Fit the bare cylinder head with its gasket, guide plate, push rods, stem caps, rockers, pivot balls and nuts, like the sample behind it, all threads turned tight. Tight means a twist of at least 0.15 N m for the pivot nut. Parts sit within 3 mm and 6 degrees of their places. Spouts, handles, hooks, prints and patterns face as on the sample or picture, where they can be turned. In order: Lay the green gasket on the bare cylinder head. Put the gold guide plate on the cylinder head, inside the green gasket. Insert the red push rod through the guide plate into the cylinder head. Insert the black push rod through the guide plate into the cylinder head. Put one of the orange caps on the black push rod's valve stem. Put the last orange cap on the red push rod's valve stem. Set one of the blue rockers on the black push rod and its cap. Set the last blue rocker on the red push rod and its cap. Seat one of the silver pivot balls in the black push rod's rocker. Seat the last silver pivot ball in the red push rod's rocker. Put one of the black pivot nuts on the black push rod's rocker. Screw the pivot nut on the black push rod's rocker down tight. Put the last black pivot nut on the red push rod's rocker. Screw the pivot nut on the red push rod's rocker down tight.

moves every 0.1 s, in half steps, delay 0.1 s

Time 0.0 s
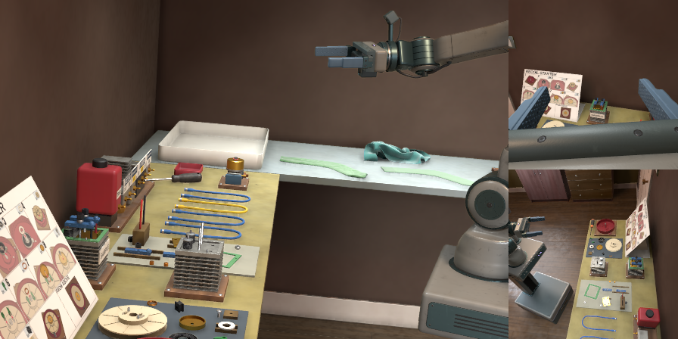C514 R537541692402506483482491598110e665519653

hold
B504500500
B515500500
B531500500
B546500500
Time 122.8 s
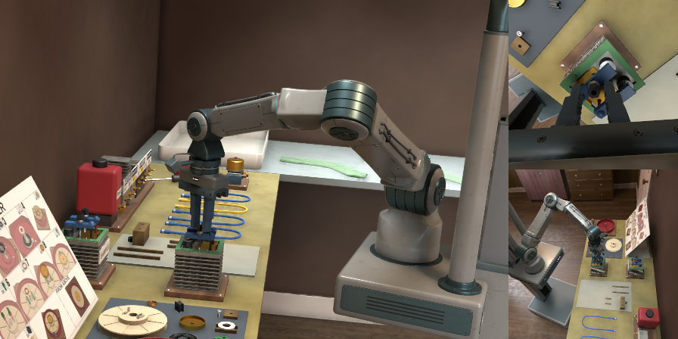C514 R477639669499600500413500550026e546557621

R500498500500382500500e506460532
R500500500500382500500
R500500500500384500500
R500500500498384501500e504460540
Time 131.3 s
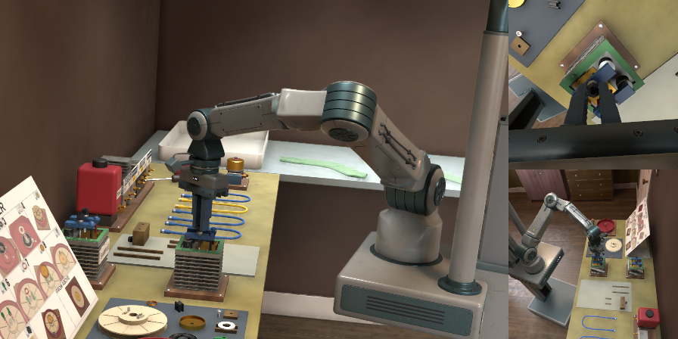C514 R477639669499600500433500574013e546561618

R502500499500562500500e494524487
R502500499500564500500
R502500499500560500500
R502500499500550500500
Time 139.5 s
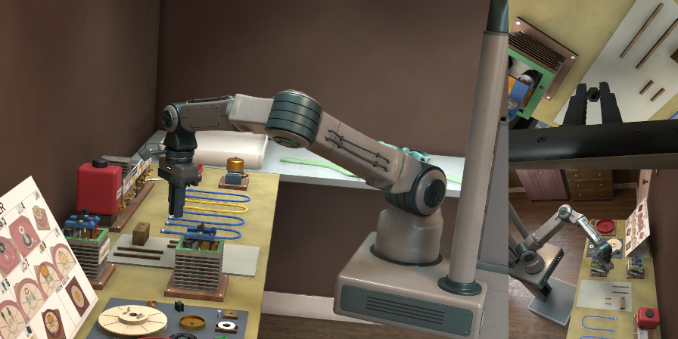C514 R462641698499600500439499579015e523568636

R559472425500462500500e576458448
R553482434500466500500
R537496453499476498500
R519506474499486498500
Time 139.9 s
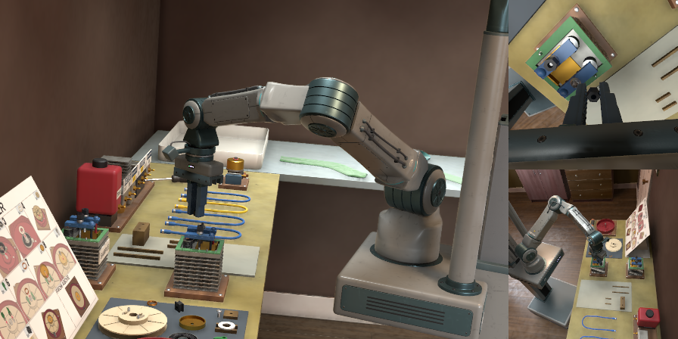C514 R474636682499600500420499560015e539559625

R506510491
R502504499500498500500
hold
hold
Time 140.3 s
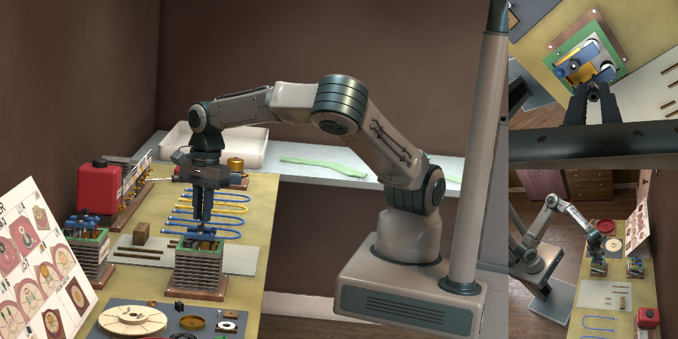C514 R477637679500600499416500555015e542557624

R500500500
hold
R500502500
R500506500
R500508500
R500508500
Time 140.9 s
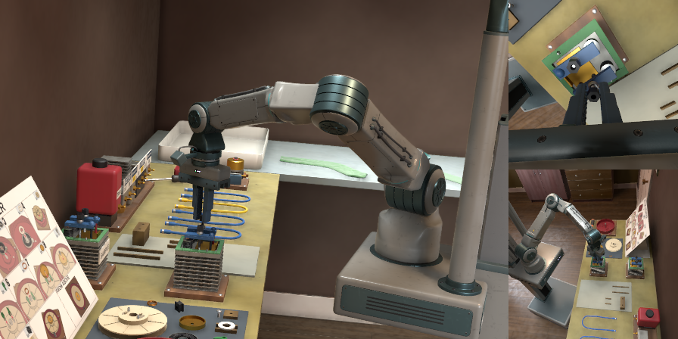C514 R477637679499600499416500555015e542558624

R500506500
R500506500
R500506500
hold
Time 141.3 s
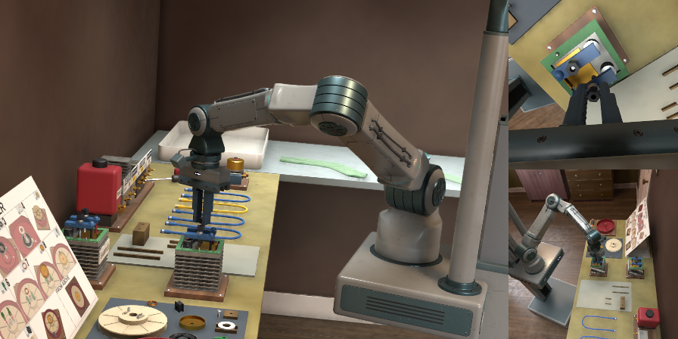C514 R477639679499600500416500555015e541558623

hold
R498502501501526502500
R498502501501558502500e495524484
R499502503500586500500
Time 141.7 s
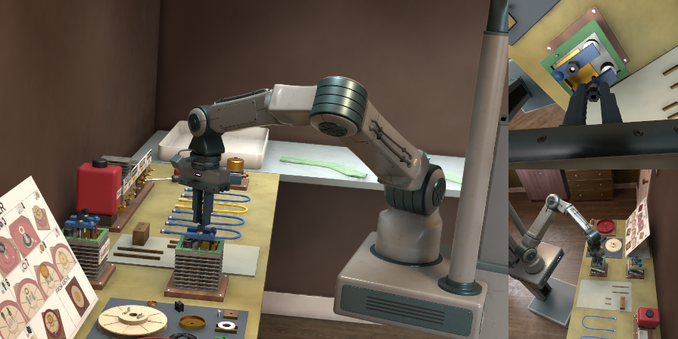C514 R477639679499600500423500564015e541560622

R498502504500604500500e489542479
R499502503500614500500
R500502504500616500500e489546479
R500502504500616500500
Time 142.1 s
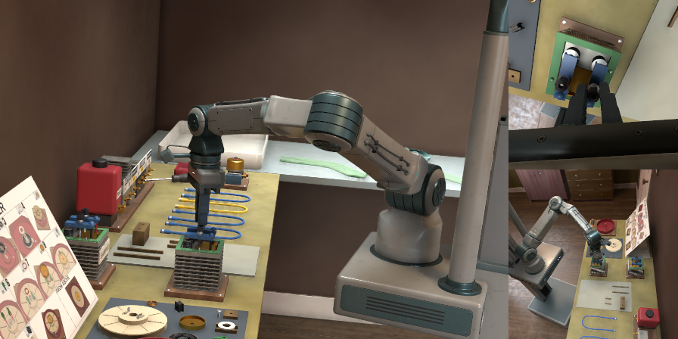C514 R476639679499600499486500599015e539568618

R502502503502614499500
R502502503500598500500e493534488
R501500502500576500500
R502500499502544499500
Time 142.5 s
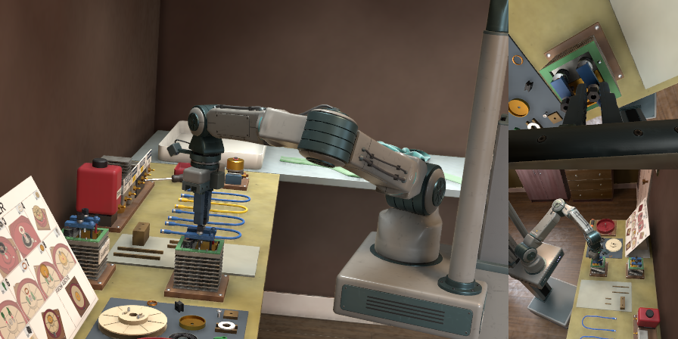C514 R477639680499600499555501583015e537575616

R502500499500518500511
hold
hold
hold
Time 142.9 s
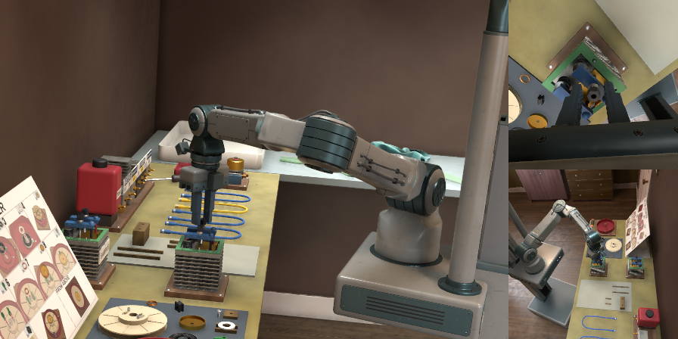C514 R477639680499600499566501575026e537575616

hold
R503500498
R505500497500494500500
R505500497500464500500
R502500499500430500500e507482503
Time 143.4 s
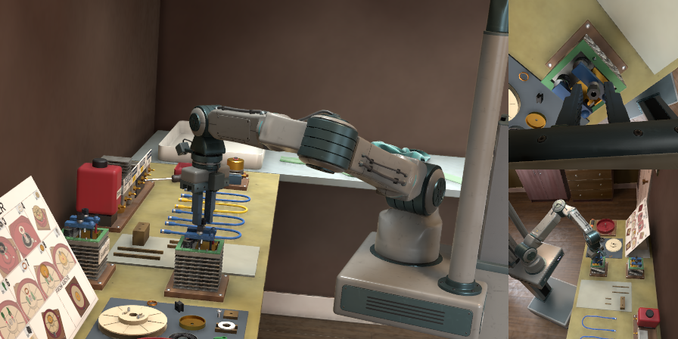C514 R477639679499600500559501581026e538574616

R500500500500402500500
R500500500500388500500e507466512
R500500500500384500500
R501500502500382500500e509460518
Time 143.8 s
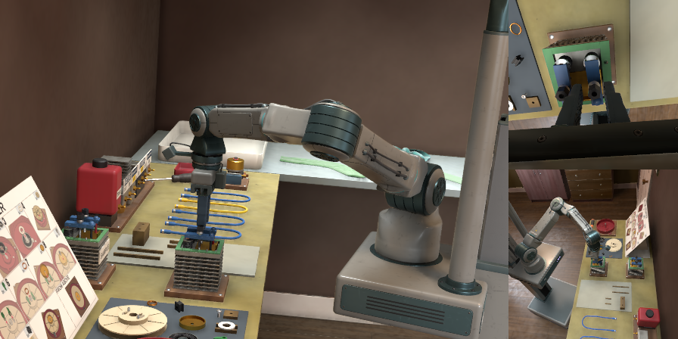C514 R477639679499600500498500600026e539570617

R499498503500382500500
R499498503500382500500e509458522
R498498501500382500500
R500500500500382500500e510458527
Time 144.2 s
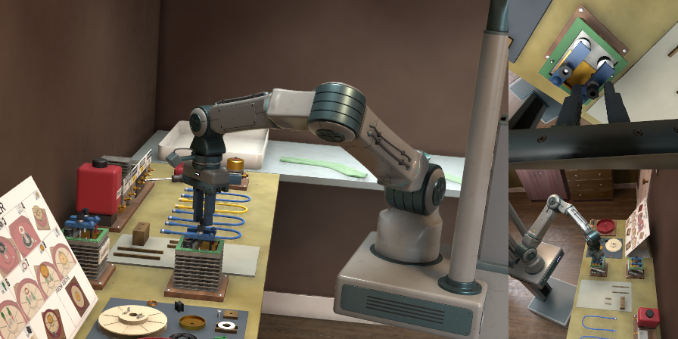C514 R477639680499600500419499558026e541559623

R500500500500382500500
R500500500500382500500e510458531
R500500500500382500500
R500500500500382500500e509460537
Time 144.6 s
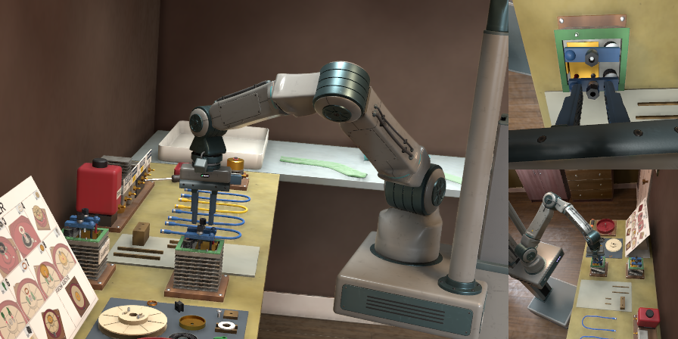C514 R477639680499600500402499478026e543550630

R500498500500382500500
R500498500500382500500e507464541
R500498500500384500500
R499500498500384500500
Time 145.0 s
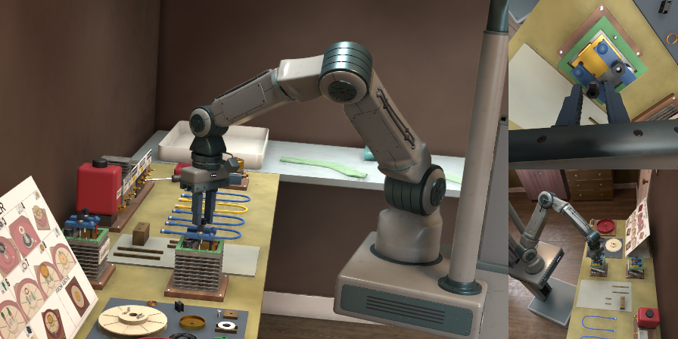C514 R477639679499600500450499413026e545542638

R500500500500382500500e504470545
R500500500500382500500
R502500499500382500500
R502498499500382500500e504476545
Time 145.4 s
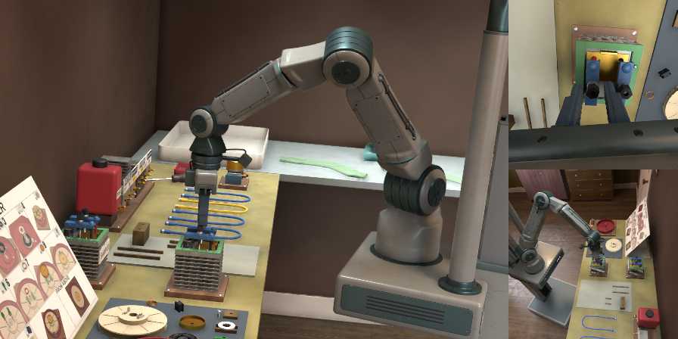C514 R477639679499600500531500405026e546535648

R501500502500382500500
R500500500502382499500
R500500500500384500500e503484538
R500498500500384500500
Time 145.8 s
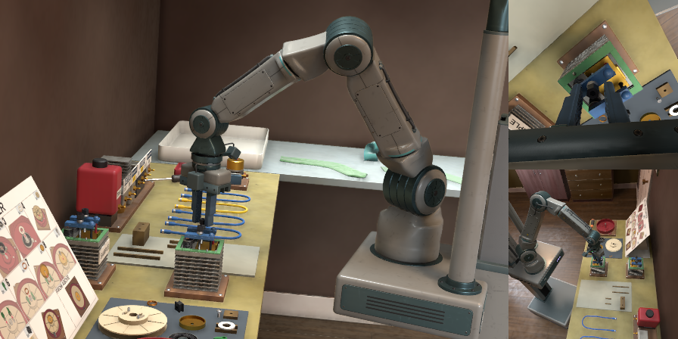C514 R477639679499600500591501459026e547531656

R502500499500392500500
R500500500500408500500
R501500502500444500500
hold
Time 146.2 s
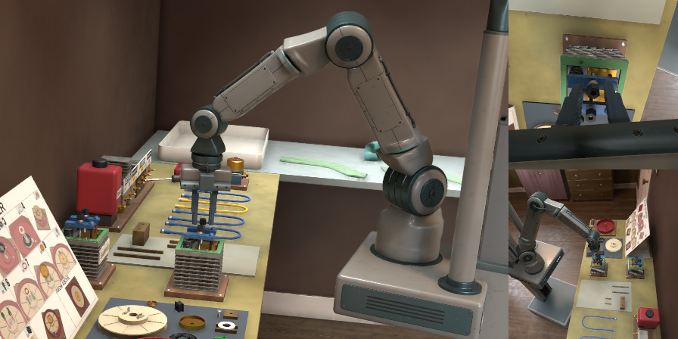C514 R477639679499600500598501520026e547529663

hold
hold
R500500500500500500483
hold
hold
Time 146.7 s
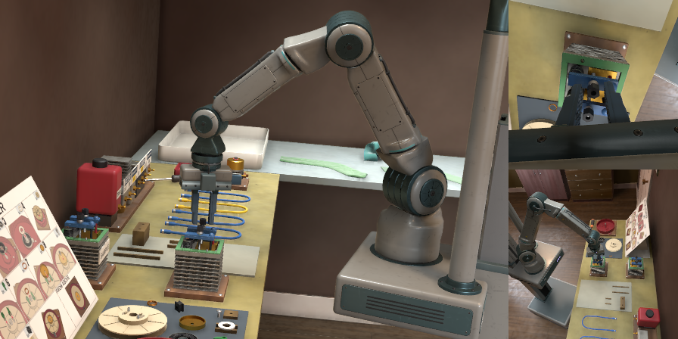C514 R477639679499600500598501522013e547529663

hold
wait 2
R500500500500538500500e498506482
R500500500500576500500
R500500500500602500500
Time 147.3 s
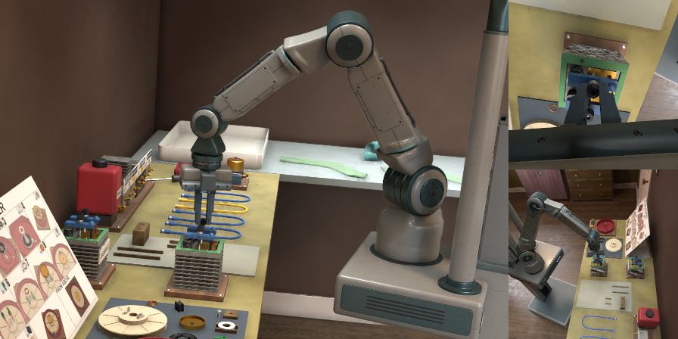C514 R477639679499600500599501513013e547529662

R500500500500612500500e496516460
R500500500500616500500
R500500500500618500500
R500500500500618500500e496522455
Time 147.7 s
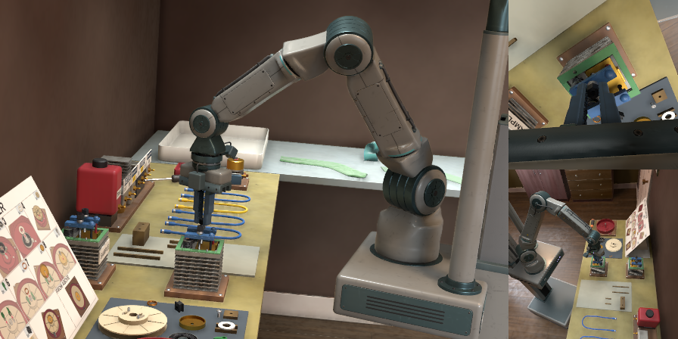C514 R477639679499600500574501433013e547533652

R500500500500618500500
R500500500500618500500e495528451
R500500500500618500500
R500500500500618500500
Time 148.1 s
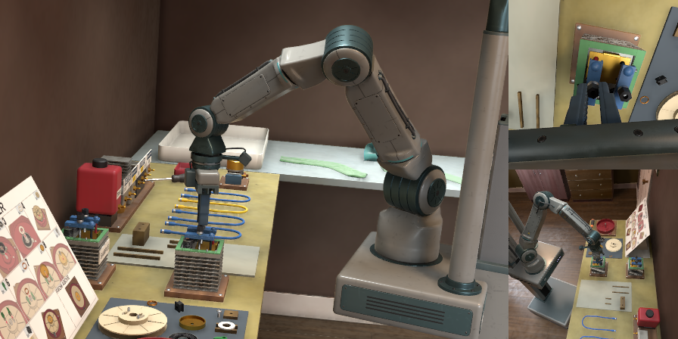C514 R477639680499600500510500401013e546537645

R500500500500618500500e492534453
R500500500500618500500
R500500500500616500500e492540453
R499500498500616500500
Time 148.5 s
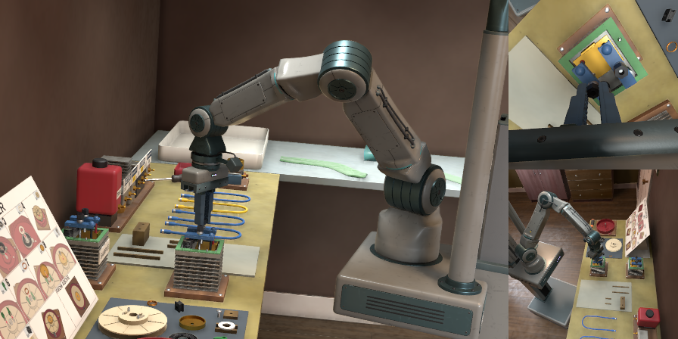C514 R477639680499600500426499433013e544546634

R499500498500618500500
R499500498500618500500e492544460
R499500498500618500500
R499498498500618500500
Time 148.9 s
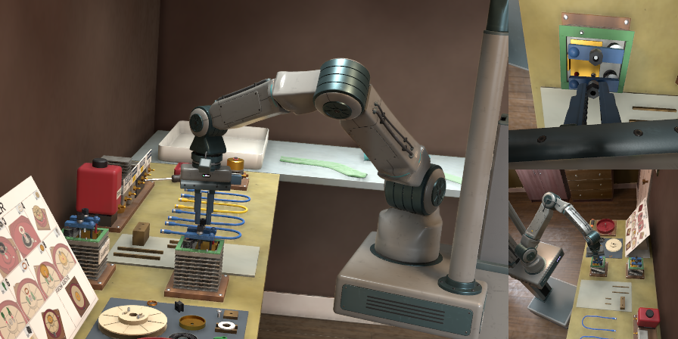C514 R477639680499600500400499509013e542554626

R499498498500618500500e491544468
R499498498500618500500
R499498498500618500500e490546473
R499498498500618500500
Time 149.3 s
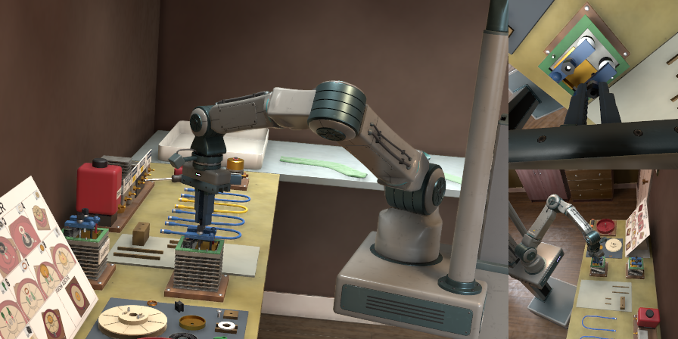C514 R478639680499600500440500580013e540563620

R499498498500616500500
R499498498500608500500e490538485
R499498498500594500500
R499498498500558500500
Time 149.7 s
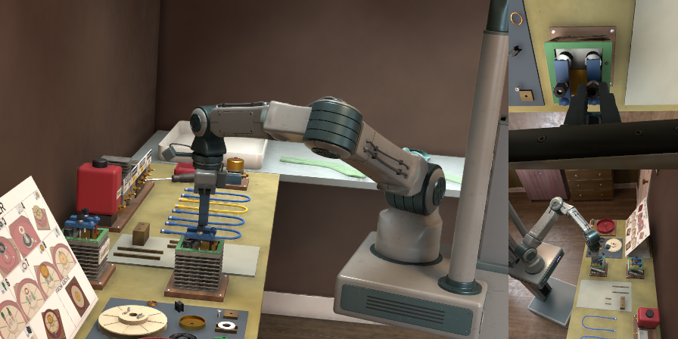C514 R478639679499600500515500599013e539571616

R499498498500524500513
hold
R501500502500494500500
R500502504500462500500e500492504
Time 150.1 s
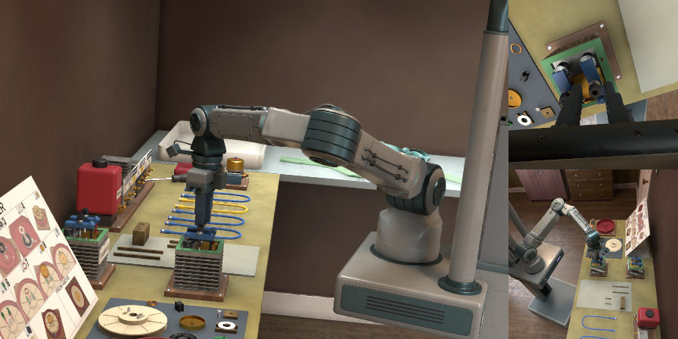C514 R477639679499600500532501595026e539572616

R501500502500428500500
R501500502500402500500
R501500502500390500500e507462519
R501500502500384500500
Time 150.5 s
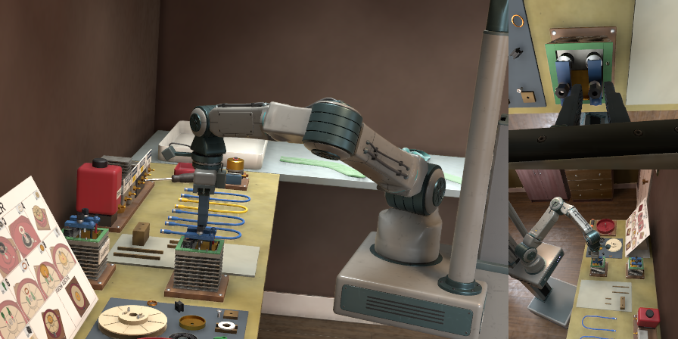C514 R477639679499600500480500598026e540566619

R500500500502382499500e508462521
R498498501500382500500
R498500501500382500500e508458528
R498500501500382500500
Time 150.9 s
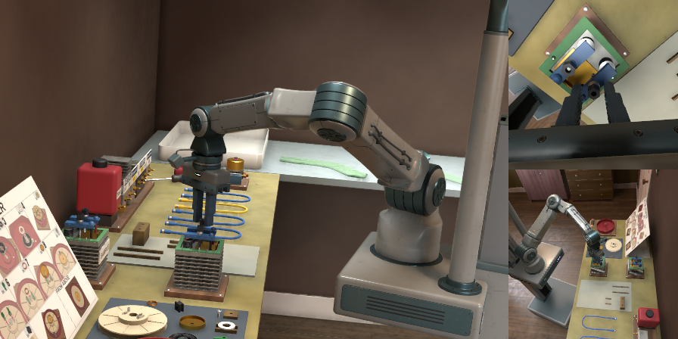C514 R477639679499600500414499551026e542557624

R500500500500382500500e509460530
R500498500500382500500
R500498500500382500500
R500498500500382500500e508460540
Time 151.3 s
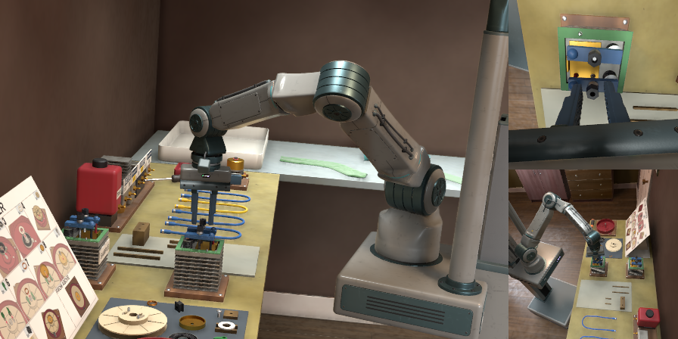C514 R477639679499600500404499470026e544548632

R500500500500382500500
R500500500500382500500e506466539
R502500499500382500500
R502500499500382500500
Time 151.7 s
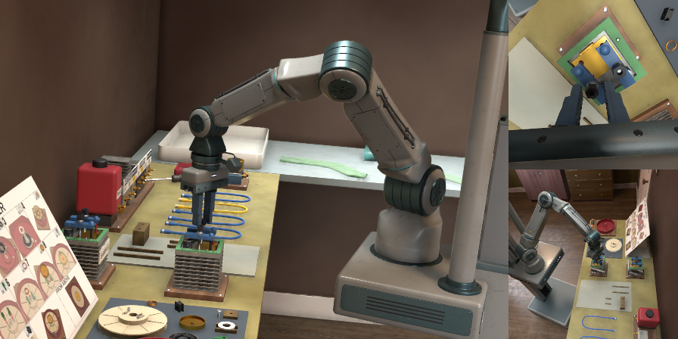C514 R477639679499600500458499409026e545540640

R500500500500382500500e506472543
R500498500500384500500
R502500499502384499500
R500498500500382500500e503478543
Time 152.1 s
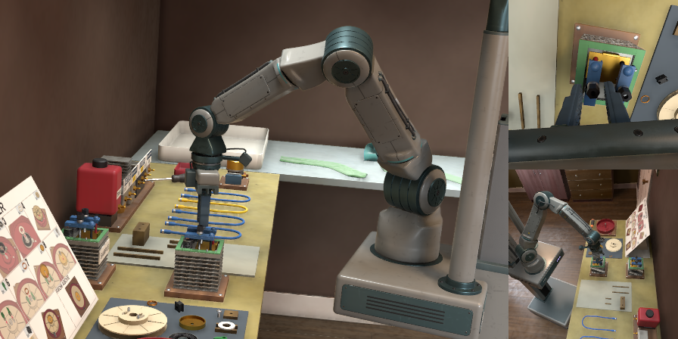C514 R477639679499600500539500408026e546535649

R500500500500382500500
R500500500500382500500
R503500501500384500500e503484538
R501498502500394500500
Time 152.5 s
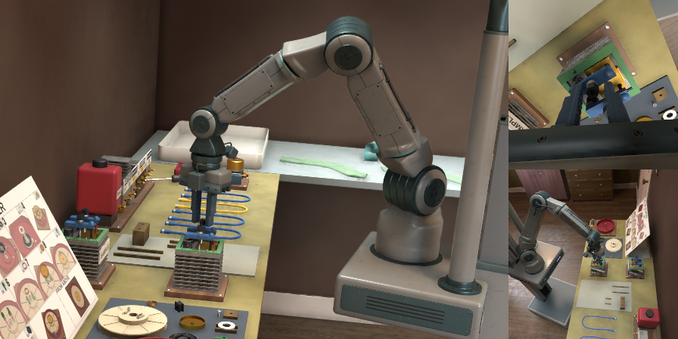C514 R477639679499600500590501457026e547532656

R500500500500408500500
R500500500500444500500
R500500500500478500500
hold
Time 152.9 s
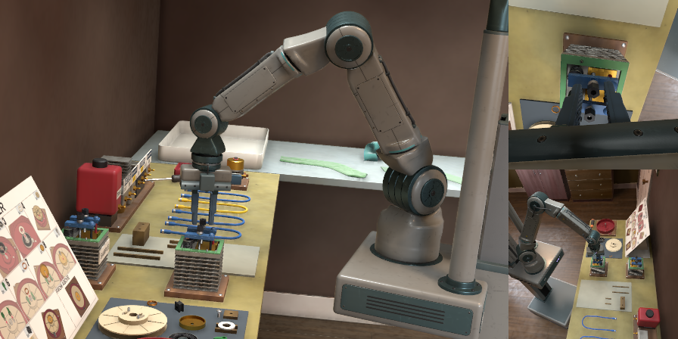C514 R477639679499600500598501520026e547529662

hold
R501500502500500500483
hold
hold
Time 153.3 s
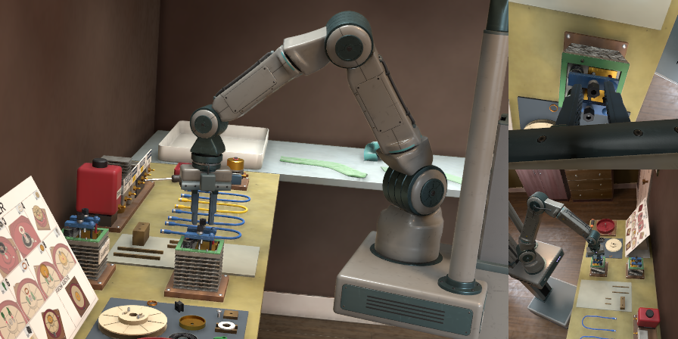C514 R477639679499600500598501520013e547529662

hold
hold
R500500500500500500496
R500500500500500500504
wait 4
R500500500500538500500
R500500500500576500500e499510472
R500500500500602500500
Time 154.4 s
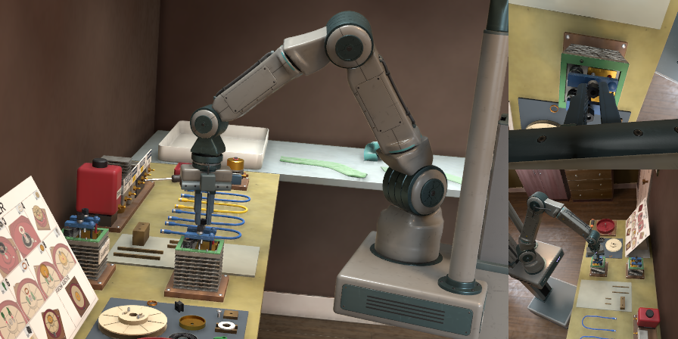C514 R477639679499600500600501503013e547530660

R500500500500612500500
R500500500500616500500e497518457
R500500500500618500500
R500500500500618500500e496522453
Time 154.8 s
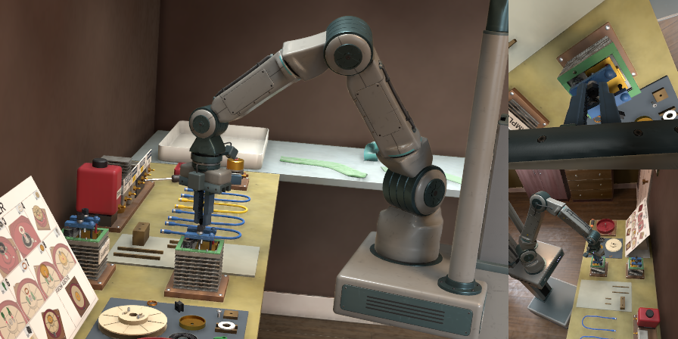C514 R477639679499600500573501432013e546534652

R500500500500618500500
R502498499500618500500e496526453
R502498499500618500500
R502498499500618500500e494532452
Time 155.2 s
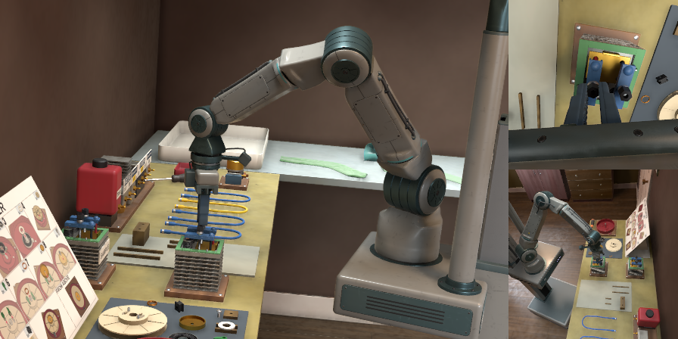C514 R477639680499600500498500400013e545539642

R502498499500618500500
R502498499500618500500
R502498499500616500500e493540455
R501498497500616500500
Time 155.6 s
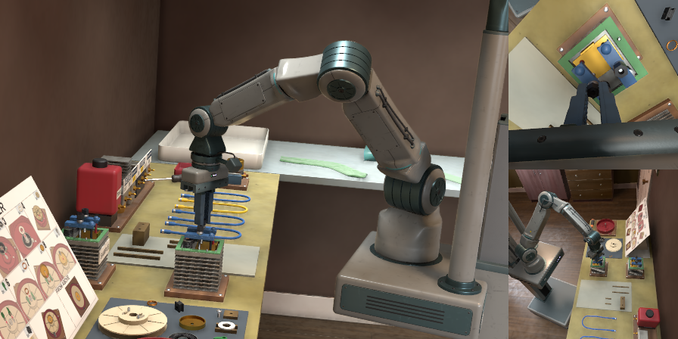C514 R477639680499600499425499434013e544546633

R501498497500618500500
R501498497500618500500e492544460
R501498497500618500500
R501498497500618500500
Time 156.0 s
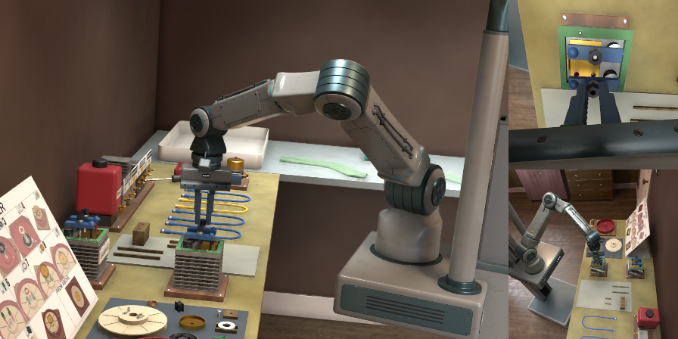C514 R477639680499600499400499501013e542553627

R499498498500618500500e491546470
R499498498500618500500
R499498498500618500500
R499498498500618500500e491544478
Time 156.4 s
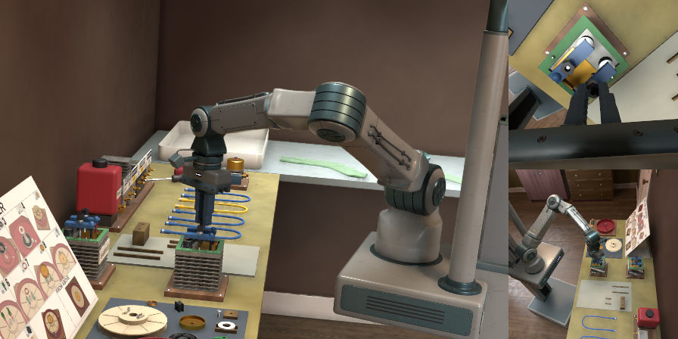C514 R478639680499600500442500581013e540564620

R499498498500616500500
R499498498500608500500
R499498498500594500500e492534486
R499498498500558500500
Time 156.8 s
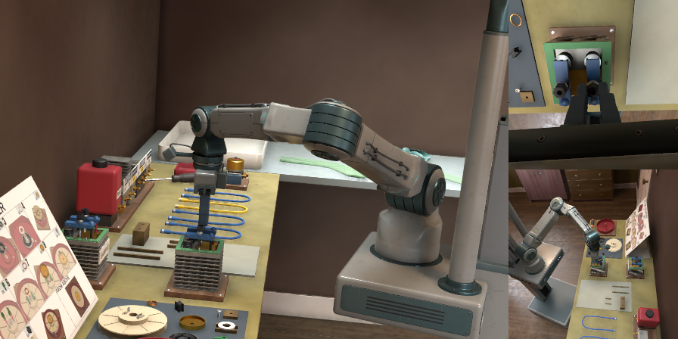C514 R478639679499600500508500600013e539570617

R499498498500524500513
hold
hold
hold
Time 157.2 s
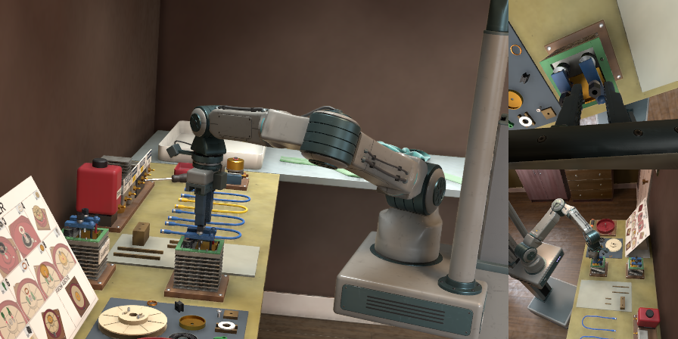C514 R477639679499600500534501594026e538573616

R501500502500492500500
R501500502500464500500
R501500502500430500500e504478510
R499500503500402500500
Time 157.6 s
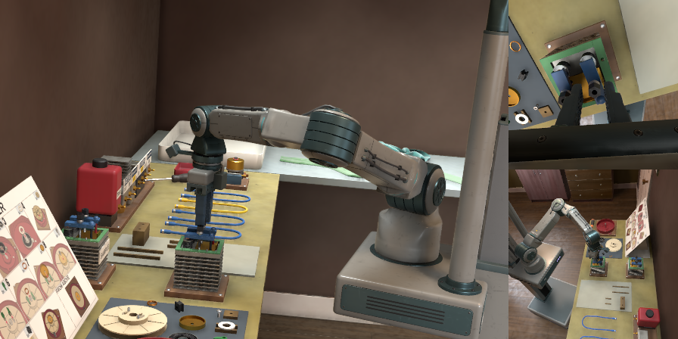C514 R478639679499600500518500598026e539570617

R499500503500388500500
R498498501500382500500e508458521
R500498500500382500500
R500500500500382500500e509460522
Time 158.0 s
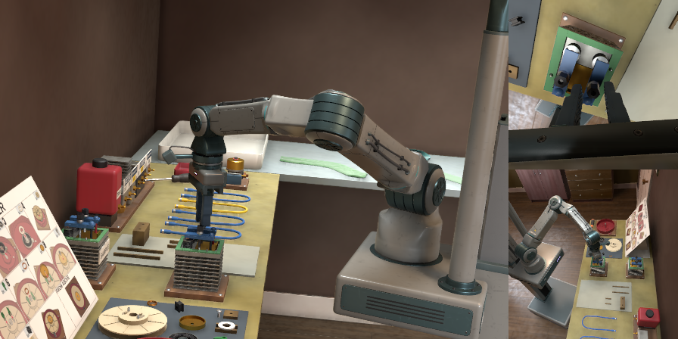C514 R477639679499600500443500582026e541562621

R500500500500382500500
R501500502500382500500e508460528
R500498500500382500500
R500500500500382500500
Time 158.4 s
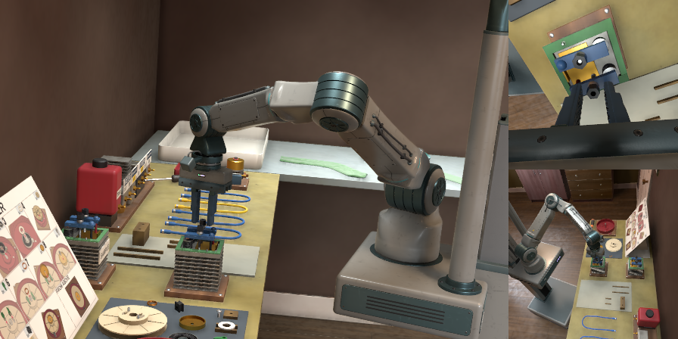C514 R477639680499600500401499513026e542553627

R500498500500382500500e509458537
R500500500500384500500
R499500498500382500500
R500500500500382500500e508464542
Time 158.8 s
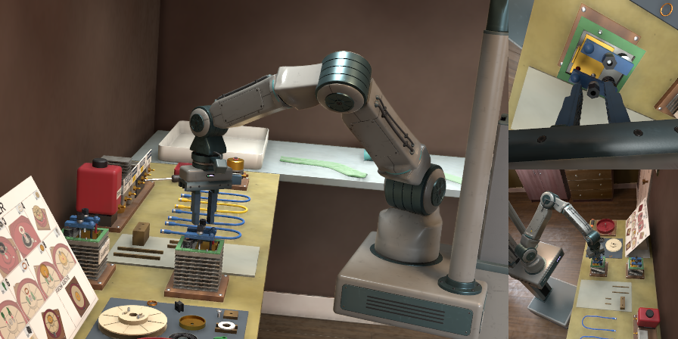C514 R477639679499600500423499436026e544544635

R501498502500382500500
R500500500500384500500
R499498498500382500500e505470542
R500500500500382500500
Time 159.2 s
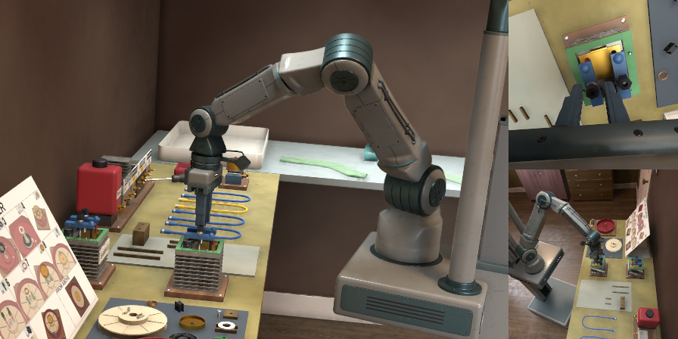C514 R477639679499600499496499400026e546538644

R502500499500382500500
R501500502500382500500e505478542
R501498502500382500500
R502500499500384500500
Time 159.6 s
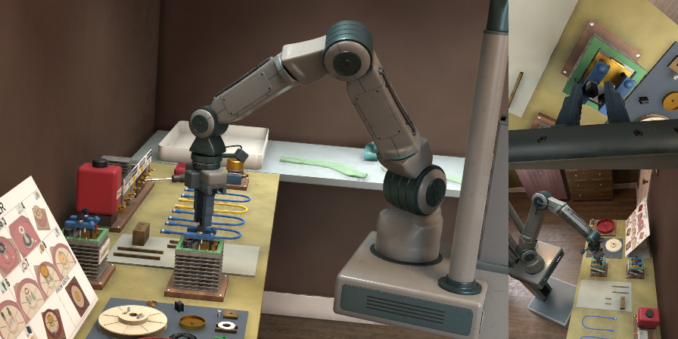C514 R477639679499600499564500423026e546534651

R500500500500386500500e504484537
R501500502500394500500
R500500500500408500500
R500498500500442500500
